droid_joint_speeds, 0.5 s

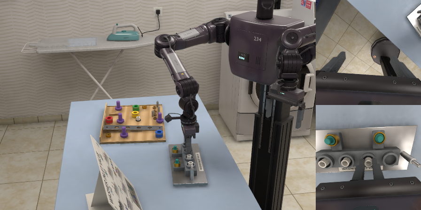R joints 84 20 -109 89 -69 -5 17, 458 -61 932, 0 0 -100, -61 -79 0, 18. L joints -11 129 15 119 -69 33 135, 400 346 1197, 0 0 -100, 0 -100 0, 110. Torso joints 855. Base. Camera 1603 1032 1861, -60 -68 -42, -74 67 -2

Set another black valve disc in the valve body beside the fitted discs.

[0.02, -0.02, -0.05, -0.01, 0.04, 0.02, 0.01, 0.70, 0.00, 0.00, 0.00, 0.00, 0.00, 0.00, 0.00, 0.00, -0.002, 0.000, 0.000, 0.000]
